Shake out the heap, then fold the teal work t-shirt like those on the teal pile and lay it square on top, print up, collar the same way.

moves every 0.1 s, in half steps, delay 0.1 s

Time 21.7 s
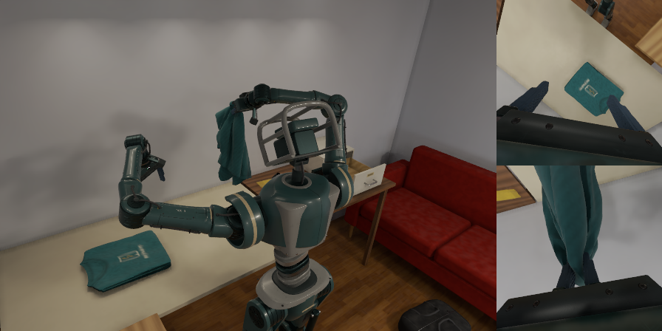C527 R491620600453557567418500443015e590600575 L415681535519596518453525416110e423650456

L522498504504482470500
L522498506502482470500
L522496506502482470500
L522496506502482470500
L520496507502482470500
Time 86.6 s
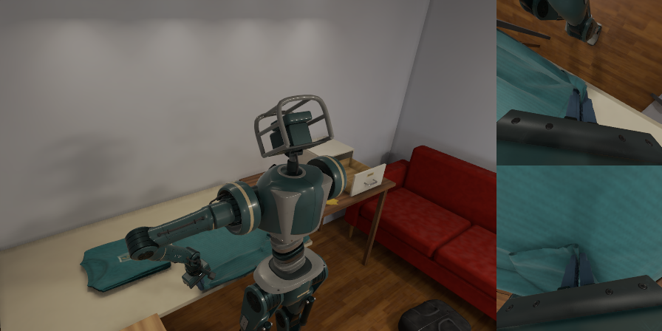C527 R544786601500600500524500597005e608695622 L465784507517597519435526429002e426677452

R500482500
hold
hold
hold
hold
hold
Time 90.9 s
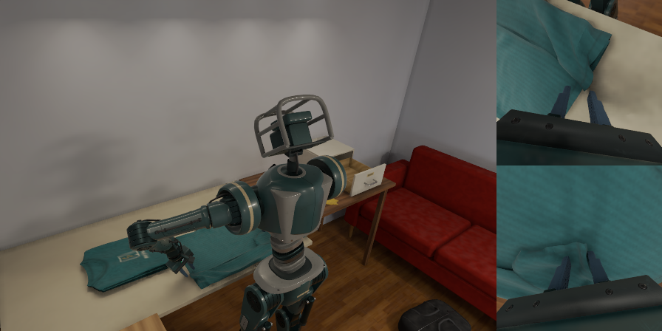C527 R536786615500600500525500597034e601695623 L448786533534591523440540431033e422682468

R497450503 L476452511e498474486
R496448507500500500513 L476452513500498500513e499476488
R486450525502502506500 L477452523496488501500e498480494
R477450544503504512500 L478452533492476502500
R473452553504504514500 L479452539490468503500
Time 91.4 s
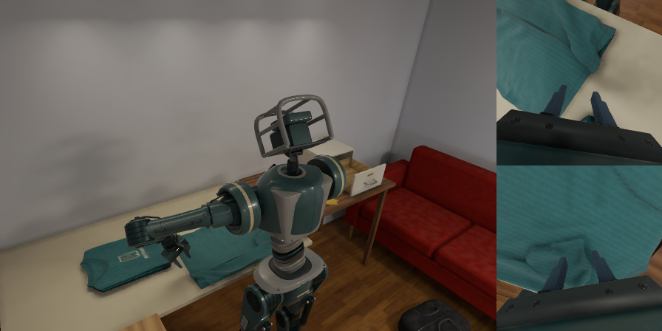C527 R533772621496600501526500597047e604689625 L441773538531592524446537425046e421677465

R473452555506504513500e508474506 L479452539488466503500
R472452557506504515500e508472506 L479452537488466503500
R473452555506504515500 L479450537490468503500
R473452555504504515500 L479450539490468503500
R473450555504506515500 L479452539490468503500
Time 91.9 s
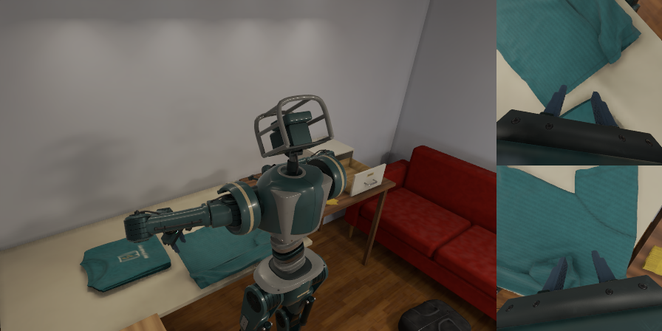C527 R525759635483598506530499595047e606683626 L436760548521595522470528409046e420674469

R473452555506504513500 L479452537490468503500
R471450553506504513500 L479452537488468503500
R471452553506504515500 L479450537488468503500
R471450555506504515500 L479450537490466503500e493478537
R473452555506504515500 L479450537490466503500
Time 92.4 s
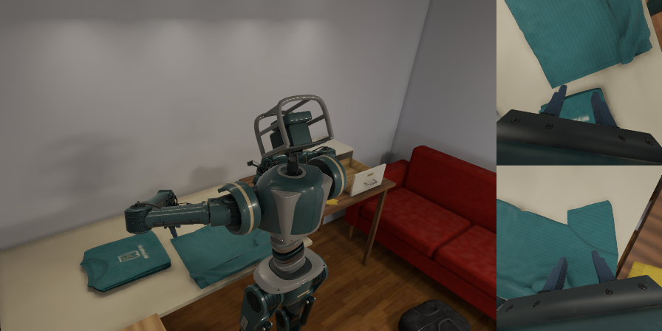C527 R518747650471595512534498594047e606679627 L430748558512598518499518402046e418670477

R473450553504506515500 L479452537490468503500
R473450555504506515500 L481452536490468501500
R473450555506504513500 L481450536488468501500
R473450555506504515500 L479450537488468503500
R471450553506504515500 L481452536490468503500
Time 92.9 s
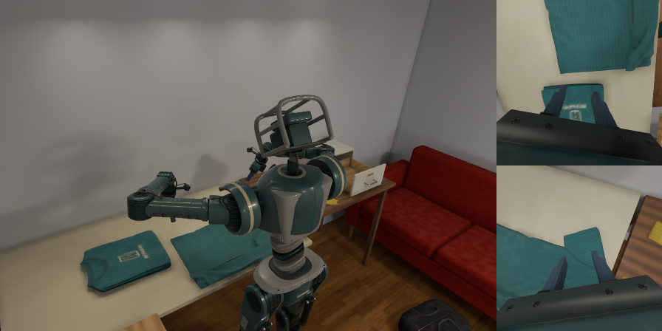C527 R511734664460590517538499593047e603677628 L424735567505599510528508404046e418665488

R473450555506504515500 L480450534490468503500
R473450555504504515500 L480450534488468503500
R473450555504506515500 L481452536488468503500
R474452550506506513500 L482454534491470505500
R484470531 L489470522495480503500
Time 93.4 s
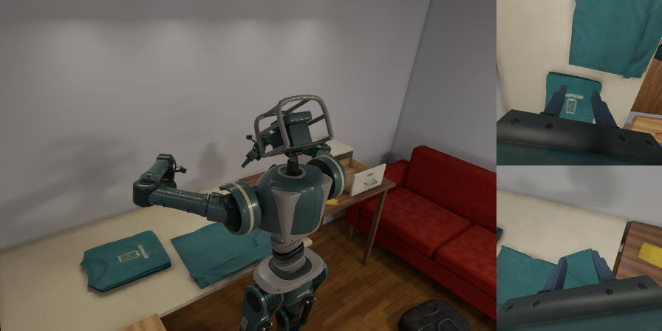C527 R504721679449583523542500591047e597675629 L419722577501600502554501416046e419659501

R495488512
R500500500501500502500
hold
hold
R500500500
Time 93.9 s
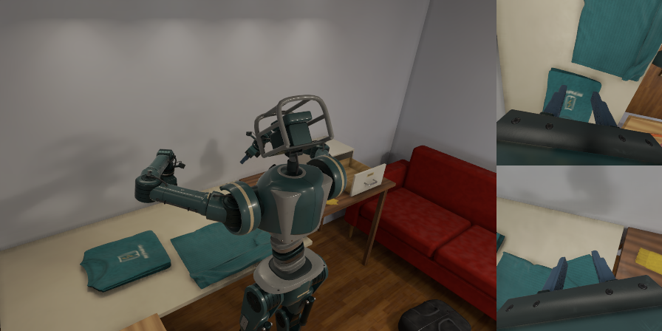C527 R503719680448582524542500591047e596675629 L418720578500600501557501418046e420659502

hold
hold
L500502500
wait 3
R500504500 L500502500
R500512500e500504500 L500510500e501508502
R500524500e500516500 L500524500e502520499
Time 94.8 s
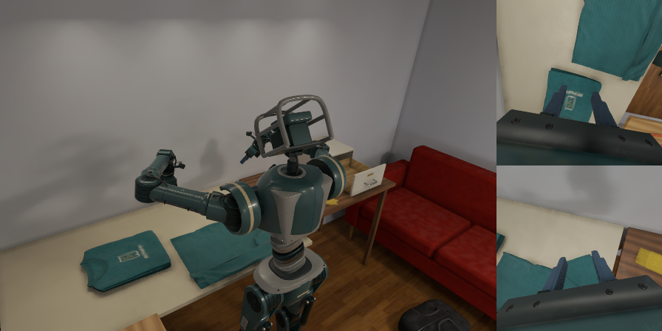C527 R503720680448582524542500591047e596675629 L418721578500600501557501418046e420659502

R500536500e500534500 L500538500e502534499
R500546500e500546500 L500546500e500546500
R500552500e498548501 L500554500e500550500
R500556500e498550501 L500556500e500550500
R500550500e498548501 L500550500e500548500
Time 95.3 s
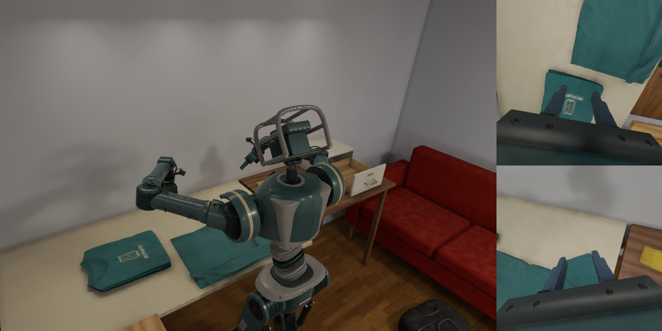C527 R503731680448582524542500591047e596686629 L418733578500600501557501418046e420671502

R500546500e498546501 L500546500e500546500
R500540500e500542500 L500542500e500542500
R500542500e498542501 L500540500e500540500
R500538500e498538501 L500538500e500538500
R500538500e500536500 L500536500e500536500
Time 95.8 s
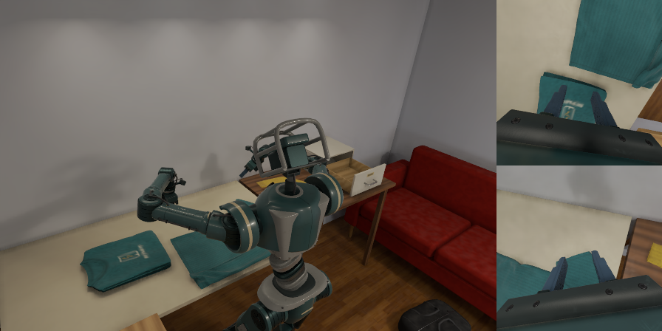C527 R503743680448582524542500591047e596698629 L418745578500600501557501418046e420682502

R500536500e500536500 L500536500e500536500
R500536500e500536500 L500534500e500536500
R500534500e500536500 L500534500e500536500
R500536500e500536500 L500536500e500536500
R500536500e500536500 L500536500e500536500
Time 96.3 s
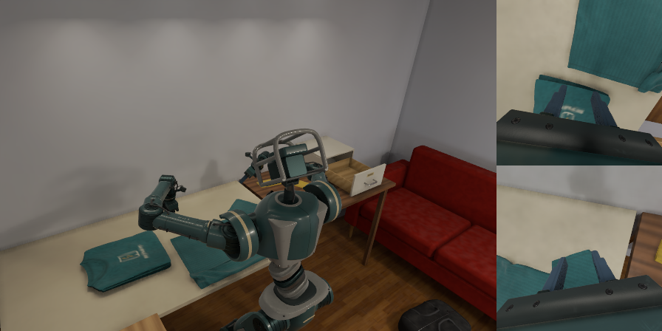C527 R503753680448582524542500591047e596707629 L418754578500600501557501418046e420692502

R500536500e500536500 L500536500e500536500
R500532500e500534500 L500532500e500534500
R500522500e500530500 L500522500e501528498
R500510500 L500510500e501518502
hold
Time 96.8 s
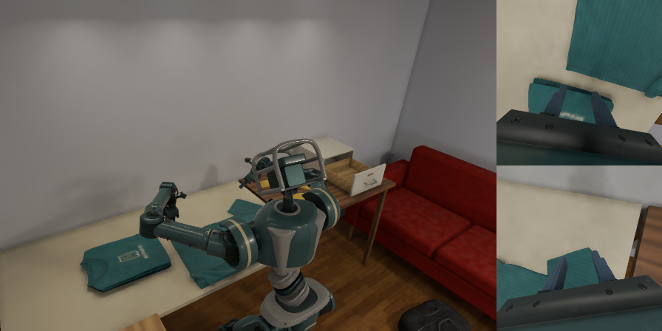C527 R503760680448582524542500591047e596715629 L418762578500600501557501418046e420699502

hold
hold
hold
R493532506500498500505 L499532513
R487562514500496500500 L500562525499500498500
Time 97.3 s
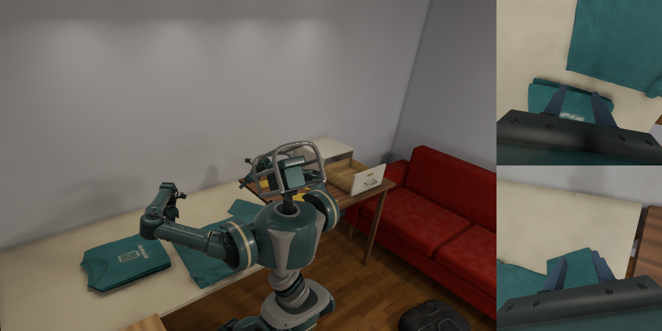C527 R503761680448582524542500591047e596716629 L418762578500600501557501418046e420700503

R486578516499496498500 L500576531498500499500
R486574516500496500500 L501574533
R485572514502496499500 L503572532
R485570514502496499500 L501568529
R492544510 L501542518
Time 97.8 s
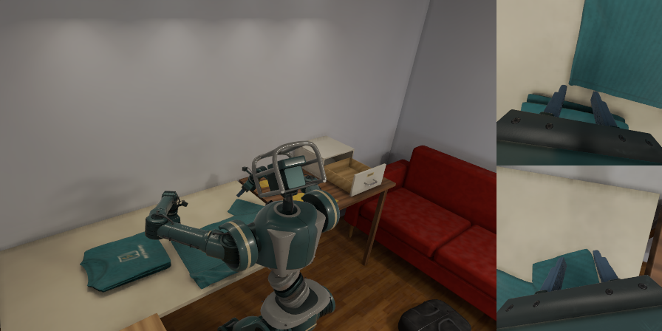C527 R499780684448582522538500592052e586725627 L419782586501600500557499418046e423709514

R499516504 L500516506
hold
hold
R502510508 L501510502
R504518514499500502500 L501518502
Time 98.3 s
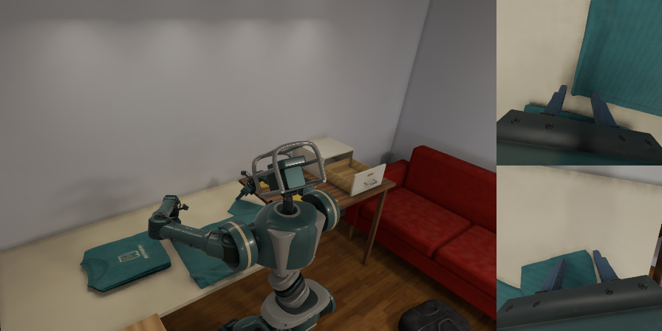C527 R499784685447582522538500593052e585726627 L419785587500600500557500418046e423711515

R503516510 L501516502
hold
hold
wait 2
R501502502 L500502500
R501504502 L500504500
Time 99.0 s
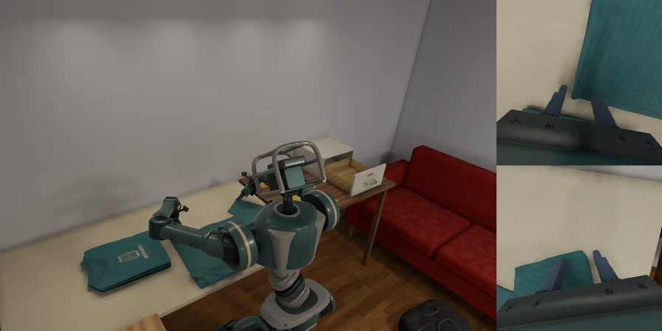C527 R499787687447582521538501593052e584728627 L419788588500600500557500418046e423712516

R500504500 L500506500
R499504498 L500506500
R500504500 L500504500
R500506500 L500504500
R500506500 L500506500
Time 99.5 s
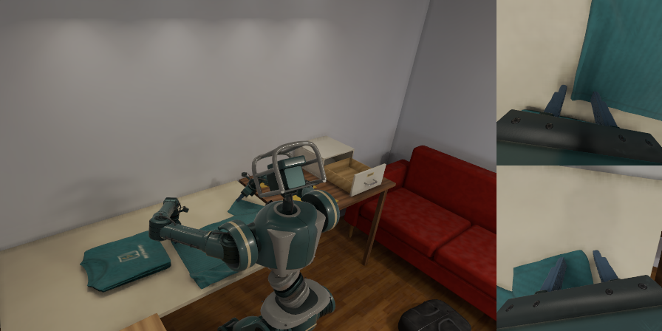C527 R499788687447582521538501593052e584728627 L419789588500600500557500418046e424712516

R500506500 L500506500
R500504500 L500504500
R500504500 L500504500
R500504500 L500504500
R500506500 L500506500
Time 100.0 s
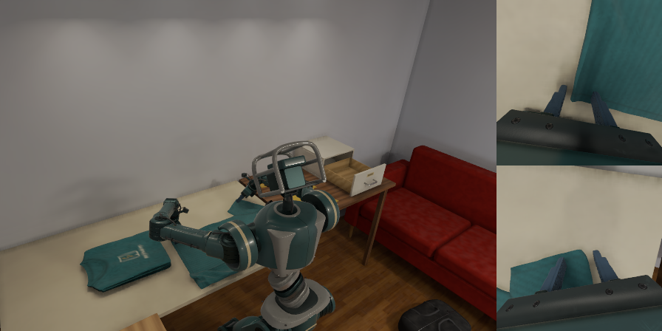C527 R499789687447582521538501593052e583729626 L419790588500600500557500418046e424713516

hold
R500504500 L500504500
R500506500 L500506500
L500508500
R500500500 L500500500
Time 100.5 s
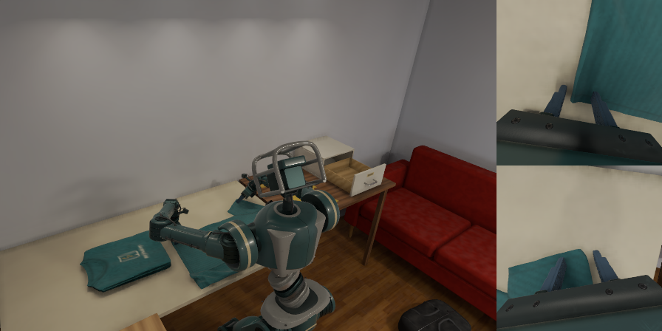C527 R499790687446582521538501593052e583729626 L419791588500600500557500418046e424714516

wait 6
L500502500
L500504500
L500506500
hold
L500500500
hold
hold
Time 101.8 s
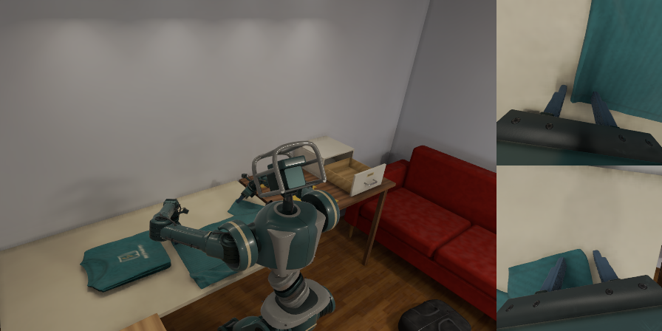C527 R499790687447582521538501593052e583729626 L419791588500600500557500418046e424713516

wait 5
R500504500
hold
R500506500
hold
R500500500
hold
hold
L500500500
hold
hold
R499502496500500500492 L501502498500500500493
R496504493500500500484 L503502495500500500485
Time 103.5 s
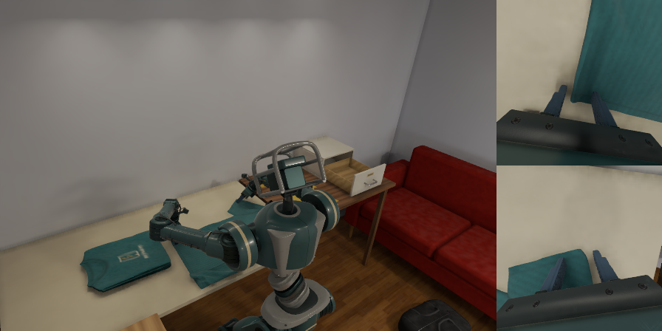C527 R499790687447582521538501593051e583729626 L419791588500600500557500418046e424713516

R496504493 L504502493
R498504492500500500490 L504502493500500500490
R497504490 L504502493
R498504492499500498490 L505502495500500500493
R495504491499500498490 L505502495
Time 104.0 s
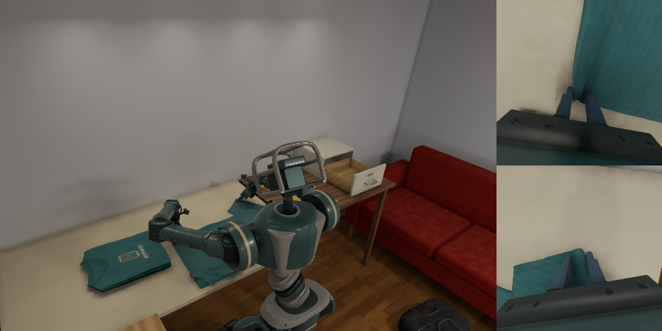C527 R498790685446582521538501593023e584729626 L420791586500600500557500418019e423713514

R496504493500500500491 L504502493500500500492
R497504490500500500491 L504502493500500500492
R498504492500500500495 L504502493
R498504492 L504502493500500500495
R498504492 L504502493
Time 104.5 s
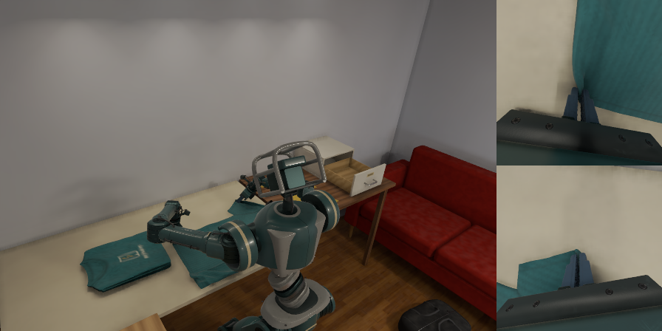C527 R497790682446581521538501593004e585729626 L422791584500600500557500418004e422713512

R498504492499500498500
hold
R498504499500500500490
hold
hold
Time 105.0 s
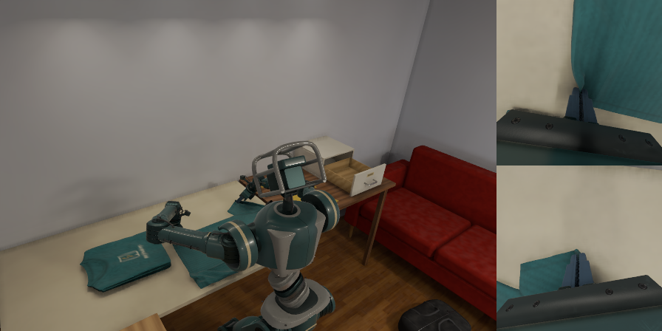C527 R497790681446581521538501593004e586729626 L422791583500600500557500418003e422713512

R500504500
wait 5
R501482498 L502494499
R503460495499500498500 L503484497
R505446495 L503478495
R505448495 L501478496
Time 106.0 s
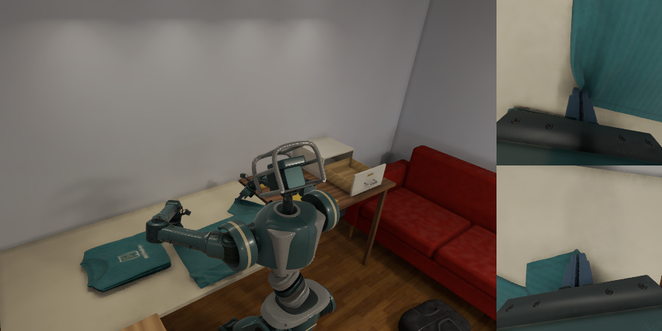C527 R498783681447582521538501593004e588726627 L422788583500600500557500418003e422712511

R501468496
hold
R500500500 L500500500
hold
hold
hold
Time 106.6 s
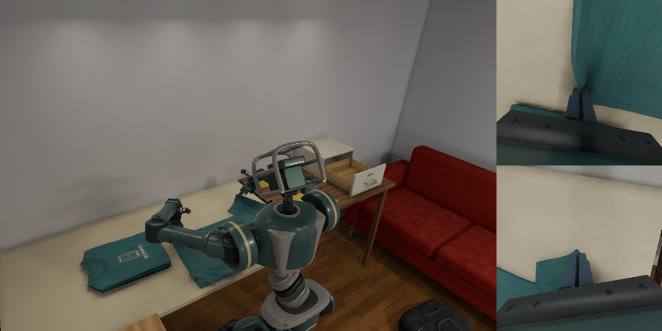C527 R498779680447582521538501593004e589724628 L423787582500600500557500418003e421711510

R508478490 L501494498503500503500
R517456477 L502488493508500506500
R523444471502498499500 L504484491510500508500
R523446471 L506486490510500508500
R520446474 L506486492510500508500
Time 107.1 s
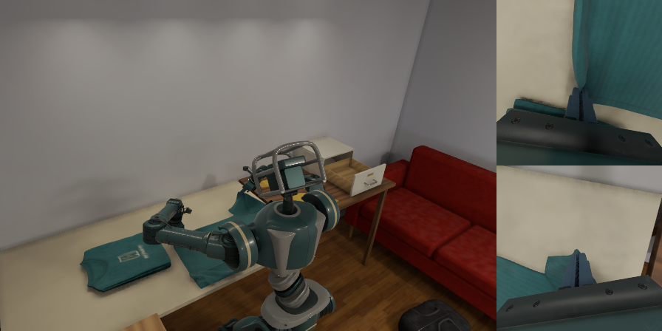C527 R502769675447582522537500593004e598719628 L423784581495600506557508418003e420709505

R521448471 L504484493510500508500
R524454465498500499500 L506486490510500506500
R528462459495500495500 L509488487507500504500
R530466457493498496500 L508490485505500505500
R530466457493498496500 L509490487505500505500
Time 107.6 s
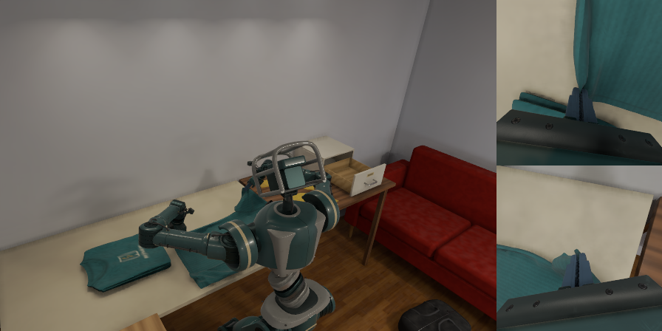C527 R509757666448583519537502593004e607714627 L425780578490598514556517419003e419707498

R532466456493500496500 L509490487505500505500
R531466454492500494500 L509488487507500504500
R533476452492500492500 L508492485507500502500
R536484449490500492500 L508496485507500502500
R537490446488498493500 L508498483505500505500
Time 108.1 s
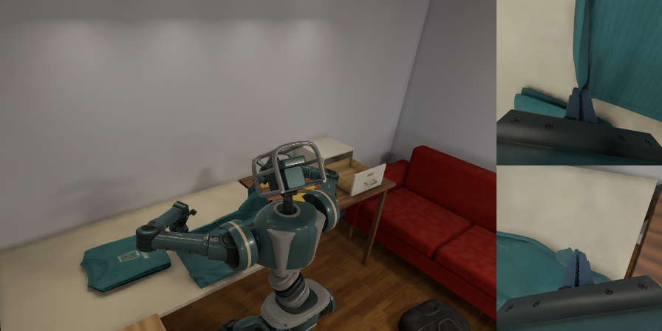C527 R517750653453587514538506592004e615711625 L427778574487597520555524420003e418707492

R537490446488498493500 L510498483505500505500
R535490447490500492500e528484490 L510496485505500505500
R535490447490500492500 L510496485505500505500e499498482
R537498446487500491500 L508500483505500505500e501496479
R537510446487500491500 L508504485507500504500e499500480
